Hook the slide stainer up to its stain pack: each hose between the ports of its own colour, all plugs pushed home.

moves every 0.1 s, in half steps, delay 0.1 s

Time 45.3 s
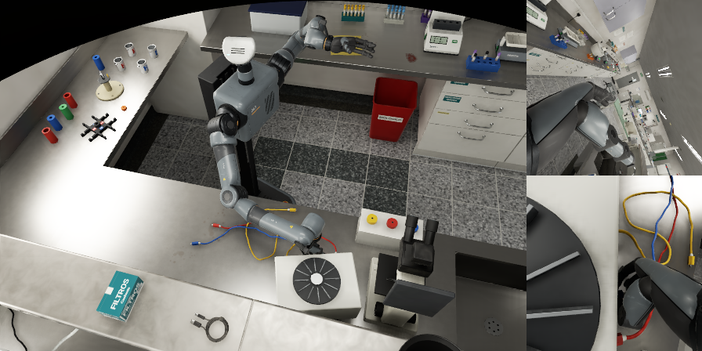C554 R534861403552576462436565542000t510536606i525556610m506545563r486543556e452816452 L588741578545482413412476459096t517513622i529394623m506393625r482393621e530799675

R500498498t506498501i500503499m500499510r500500507
Rt506492502i501508499r500500507
R498502500t506490501i501510499r500500507
Rt505489501m500500502r500499506
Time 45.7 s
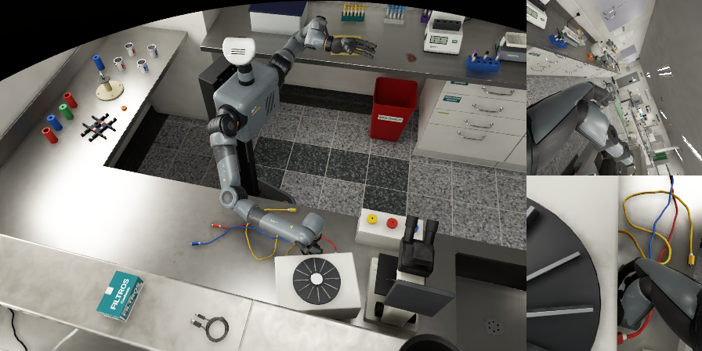C554 R534860402552576462436565542003t515533607i525561609m506544573r487541564e451816452 L588742577545482413412476459096t517513622i529394623m506393625r482393621e530799675

Rt505490501i500503500
Rt504492501
Rt504493501i500498500
Rr500500499
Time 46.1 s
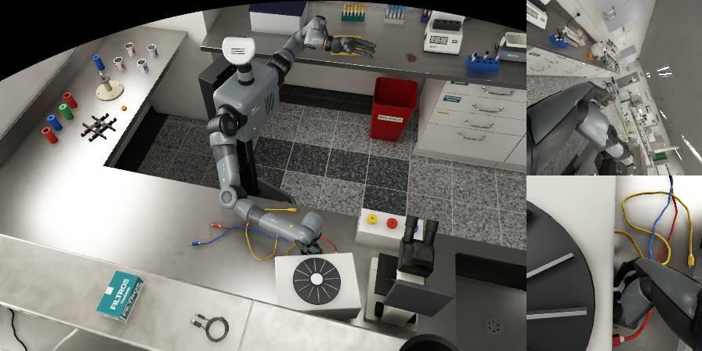C554 R533861403552576462436565541013t517526607i526568608m506544575r487540570e451817452 L588742577545482413412476459096t517513622i529394623m506393625r482393621e530799675

hold
Rt504495501r500500498
hold
Ri500500501
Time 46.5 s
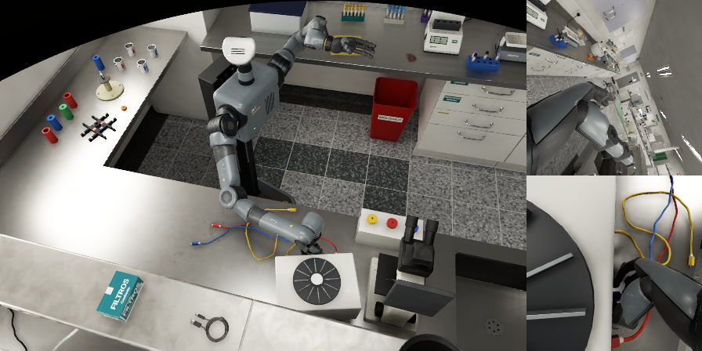C554 R533861403552576462436565541014t517525607i526567608m506544575r487540569e451817453 L588742577545482413412476459096t517513622i529394623m506393625r482393621e530799675

Rr500500499
Rt503496500r500500499
Rr500500499
Rr500500499
Rt503497501
